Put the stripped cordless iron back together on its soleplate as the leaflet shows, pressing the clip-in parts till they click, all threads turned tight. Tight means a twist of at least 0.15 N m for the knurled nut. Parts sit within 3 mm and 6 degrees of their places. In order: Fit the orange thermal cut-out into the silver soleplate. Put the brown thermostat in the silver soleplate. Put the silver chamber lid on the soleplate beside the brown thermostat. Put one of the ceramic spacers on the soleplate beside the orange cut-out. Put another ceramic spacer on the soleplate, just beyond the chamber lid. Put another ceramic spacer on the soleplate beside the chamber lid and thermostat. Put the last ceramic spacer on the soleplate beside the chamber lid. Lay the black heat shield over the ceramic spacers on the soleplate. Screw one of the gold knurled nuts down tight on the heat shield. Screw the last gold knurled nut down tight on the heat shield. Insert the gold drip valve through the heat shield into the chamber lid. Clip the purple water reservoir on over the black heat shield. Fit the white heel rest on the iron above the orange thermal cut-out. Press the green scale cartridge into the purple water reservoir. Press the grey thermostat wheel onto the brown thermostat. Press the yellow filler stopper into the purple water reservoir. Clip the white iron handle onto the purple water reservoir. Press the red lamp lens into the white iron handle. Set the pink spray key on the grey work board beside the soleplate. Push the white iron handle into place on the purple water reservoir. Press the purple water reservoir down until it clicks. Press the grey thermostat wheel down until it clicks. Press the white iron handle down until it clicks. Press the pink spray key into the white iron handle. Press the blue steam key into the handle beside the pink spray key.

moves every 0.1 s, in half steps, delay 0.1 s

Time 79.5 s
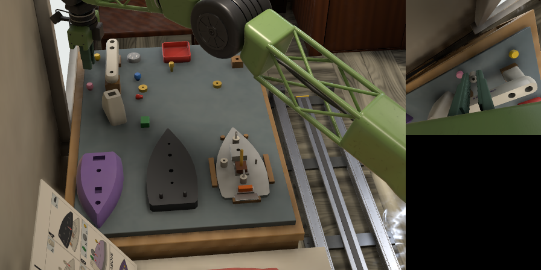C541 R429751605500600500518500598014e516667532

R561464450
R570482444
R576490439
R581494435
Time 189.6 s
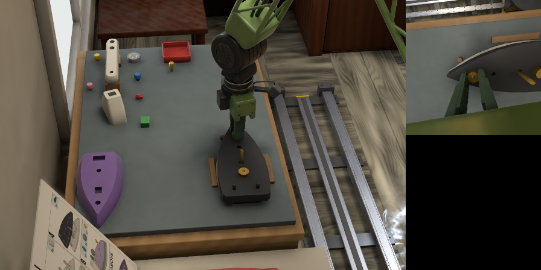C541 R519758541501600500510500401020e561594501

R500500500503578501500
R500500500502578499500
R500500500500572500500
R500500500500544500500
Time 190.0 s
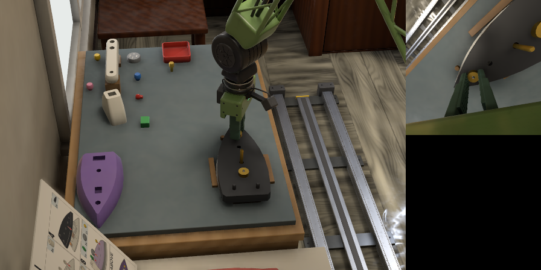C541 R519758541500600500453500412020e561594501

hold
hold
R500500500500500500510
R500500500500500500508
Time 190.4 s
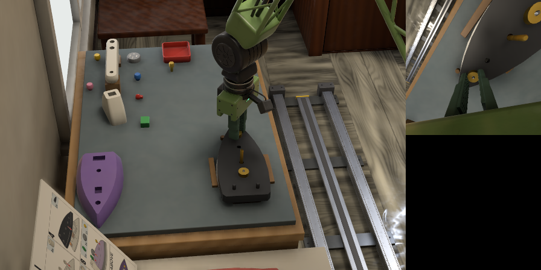C541 R519758541500600500448500415020e561594501

hold
hold
R500500500500494500500
R500500500500466500500
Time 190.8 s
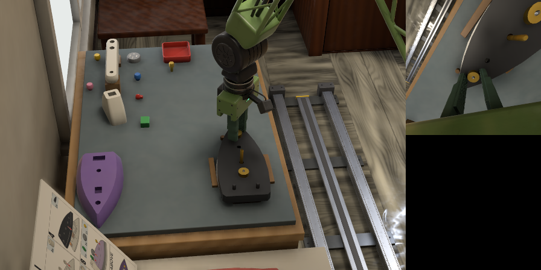C541 R519758541500600500449500414028e561594501

R500500500500434500500
R500500500500422500500
R500500500500420500500
R500500500500418500500
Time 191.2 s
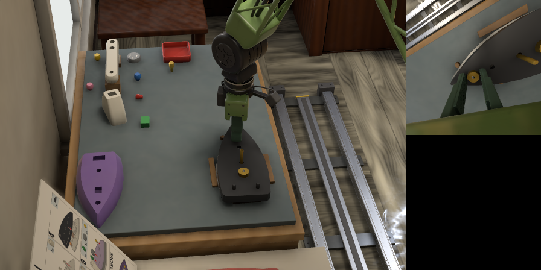C541 R519758541501600500502500400028e561594501

R500500500500418500500
R500500500500420500500
R501500502500420500500
R501500502500418500500
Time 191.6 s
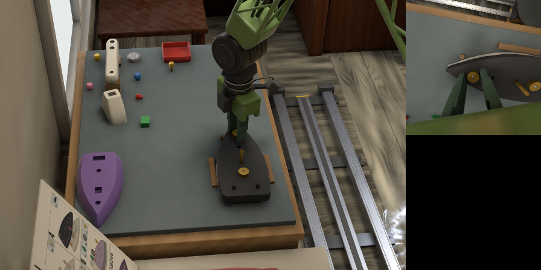C541 R519758541500600500561500421028e561594501

R500500500500418500500
R500498500500420500500
R500498500499420498500
R500500500499420498500
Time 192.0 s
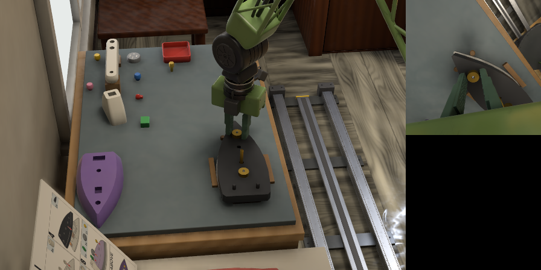C541 R520757542501600501596500471028e561594501

R498502501500420500500
R500500500498418501500
R500500500498418501500
R500500500500420500500
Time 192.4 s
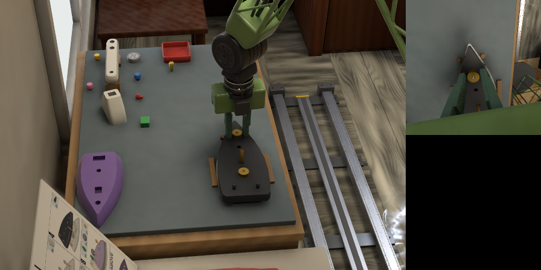C541 R519758542500600500594500533028e561594501

R500500500500420500500
R500500500500418500500
R500500500500418500500
R499500498500420500500
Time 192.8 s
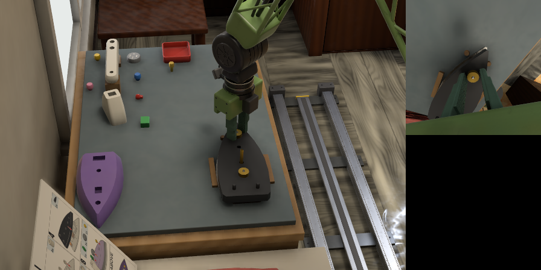C541 R519758542500600500557500582028e561594501

R500500500500420500500
R500500500499420498500
R500500500499420498500
R500500500500418500500
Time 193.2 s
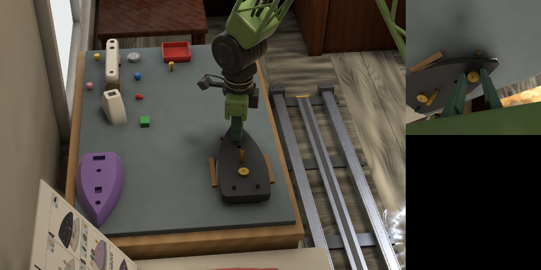C541 R519758541501600500498500600028e561594501

R500500500500418500500
R500500500500420500500
R500500500500420500500
R502500499500418500500
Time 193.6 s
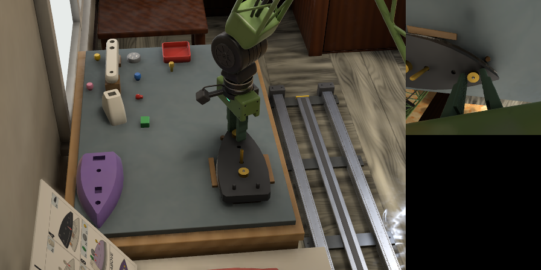C541 R519758542500600500440500580028e561594501

R500500500500418500500
R500500500500420500500
R500500500500420500500
R500500500500420500500
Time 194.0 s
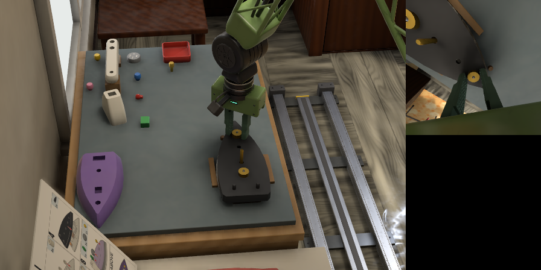C541 R519758541500600501404500530028e561594501

R501500502500418500500
R500500500499418498500
R498500501499420498500
R498500501500420500500
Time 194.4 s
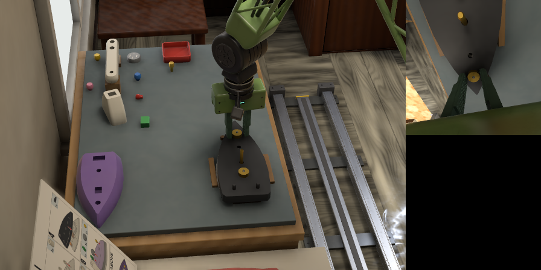C541 R519758542501600500405501468028e561594501

R502500499498438501500
R502500499500470500500
hold
hold
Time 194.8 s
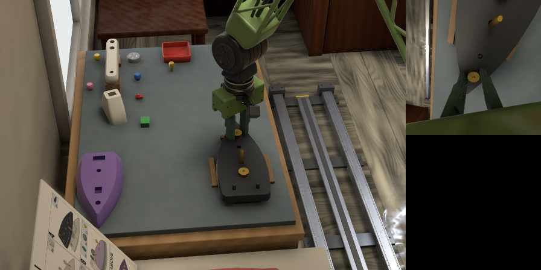C541 R520758541501600501419501442028e561594501

hold
R500500500500502500485
hold
hold
hold
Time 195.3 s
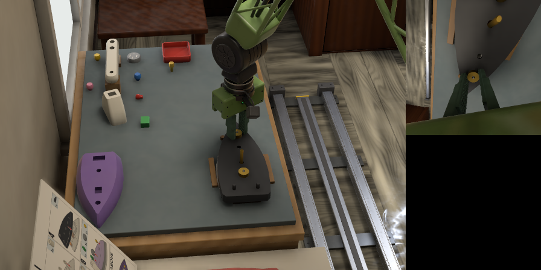C541 R519758541500600501418501443022e561594501

hold
hold
hold
hold
R500500500500534500500
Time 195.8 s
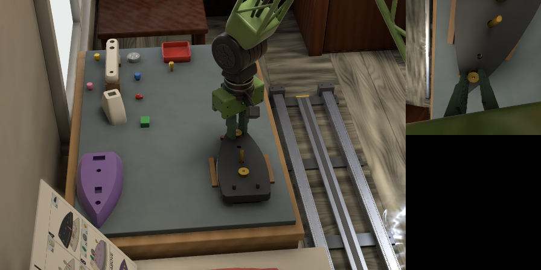C541 R519758541500600501418501443022e561594501

R500500500500568500500
R500500500500580500500
R500500500500582500500
R500500500500580500500
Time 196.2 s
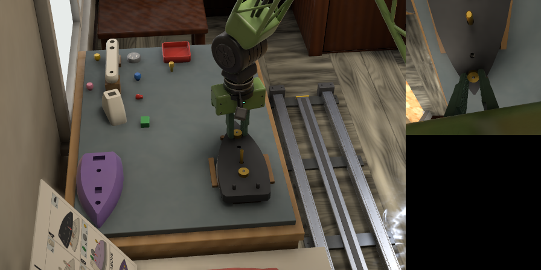C541 R519758541501600500401501489022e561594501

R500500500500580500500
R500500500500582500500
R500500500501582502500
R500500500503580501500
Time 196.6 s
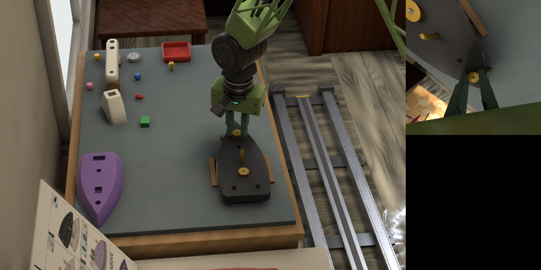C541 R519758541501600500413501549022e561594501

R500500500502580499500
R500500500500580500500
R500500500501580502500
R500500500500582500500
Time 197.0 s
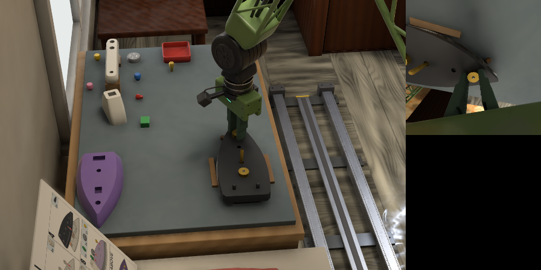C541 R519758541501600500457500591022e561594501

R500500500500582500500
R500500500500580500500
R500498500500580500500
R500498500502580499500
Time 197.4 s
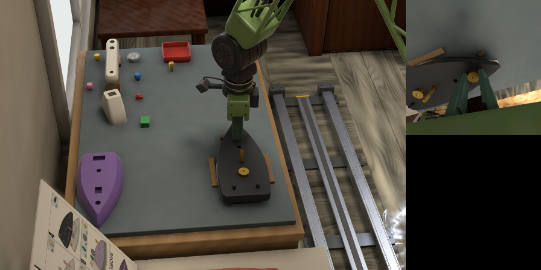C541 R519758541501600500519500598022e561594501

R500498500502582499500
R500500500502582499500
R501500502502580499500
R500498500502580499500
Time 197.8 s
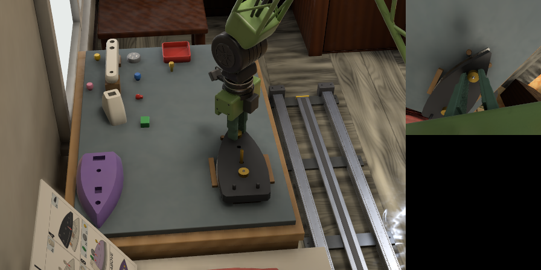C541 R519758541501600500573500569022e561594502

R500498500502580499500
R500498500502580499500
R500498500502582499500
R500498500502582499500
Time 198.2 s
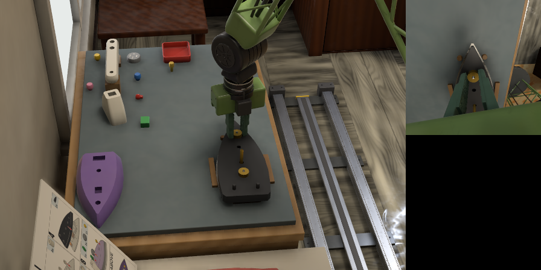C541 R519758541501600500599499513022e561594501

R500498500500580500500
R500498500500580500500
R500498500500582500500
R500498500500582500500
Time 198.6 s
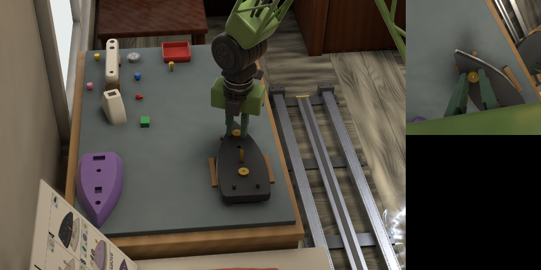C541 R519758541501600500588500453022e561594501

R500498500502580499500
R500498500502580499500
R500498500500580500500
R501498502501582502500
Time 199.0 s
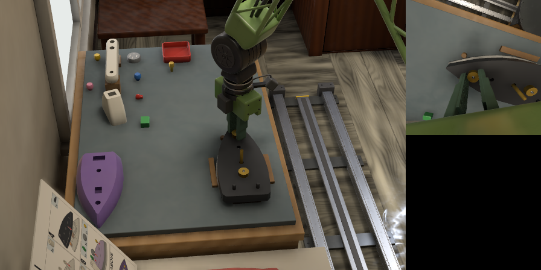C541 R519758541501600500544500410022e561594501

R500498500501582502500
R500498500500578500500
R500498500500558500490
R500498500502538499500
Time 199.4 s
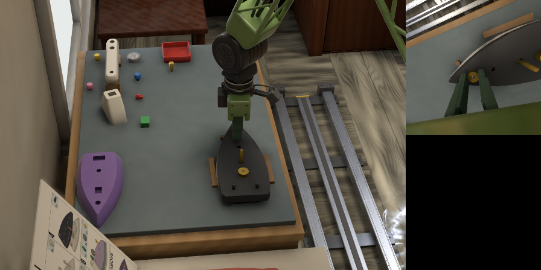C541 R519758542500600500487500401020e561594501

R500498500502530499500
R500500500500498500500
hold
hold
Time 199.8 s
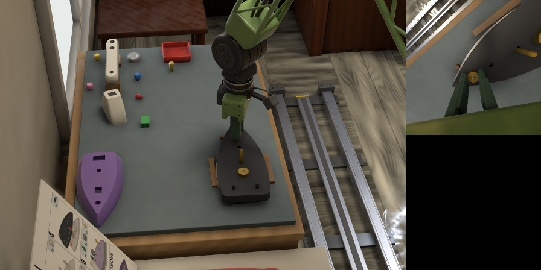C541 R519758542500600500478500403020e561594501

hold
hold
R500500500500514500500
R500500500500530500500
R500500500500538500500
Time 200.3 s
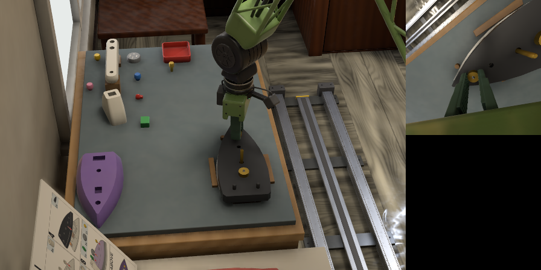C541 R519758542500600500471500404020e561594501

R500500500500538500500
R500500500500526500500
hold
hold
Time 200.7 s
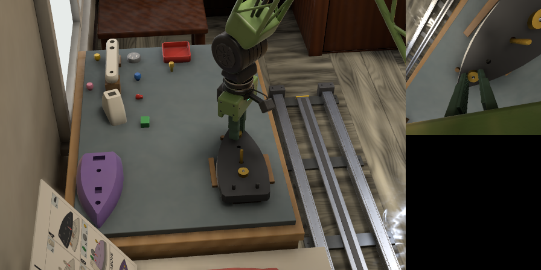C541 R519758542500600500453500412020e561594501

hold
hold
R500500500500504500510
R500500500500504500509
hold
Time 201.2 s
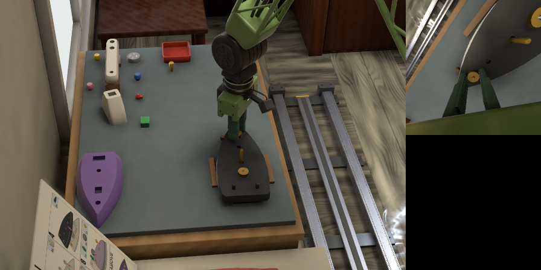C541 R519758542500600500452500412030e561594501

hold
R498488505
R493466514500498500500
R481456536500492500500
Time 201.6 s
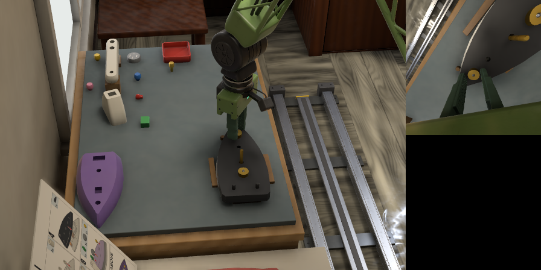C541 R519754543500600500452500412029e563593500

R465462565500484500500
R455476584500474500495
R451484590500468500500
R451490590500468500500
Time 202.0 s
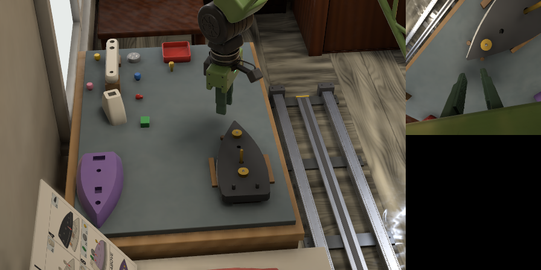C541 R510748560501600500469500405025e562596506

R450498591500468500500
R450498591501466502500
R450500593501466502500
R452502592502468499500
